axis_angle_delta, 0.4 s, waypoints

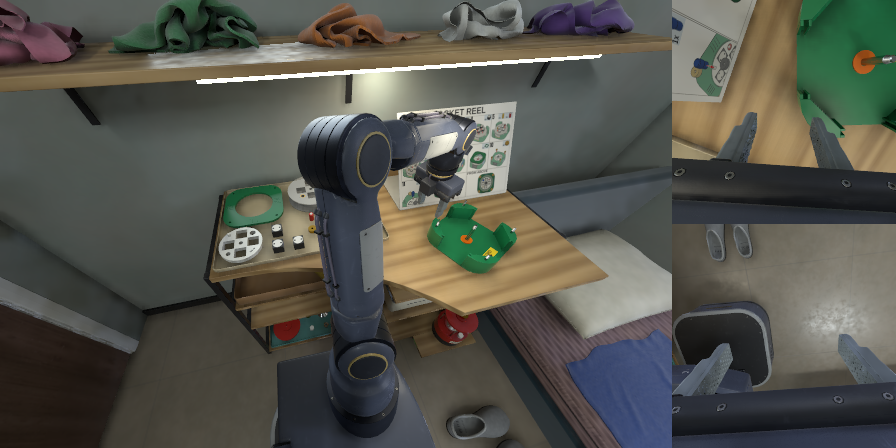R 328 -348 842, 0 0 -100, 0 -100 0, 110. L 343 487 877, 15 6 -99, 35 -94 -1, 54. Base. Head 78 47. Camera -13 78 1309, 14 67 -73, 98 -20 0

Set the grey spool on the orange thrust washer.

right position: 0.0 0.0 0.0; rotation: -0.21 -0.97 0.07 0.1
left position: -12.3 8.5 0.0; rotation: -0.10 0.43 -0.90 8.2
base: 0.0 0.0 0.0
head: -0.1 0.0
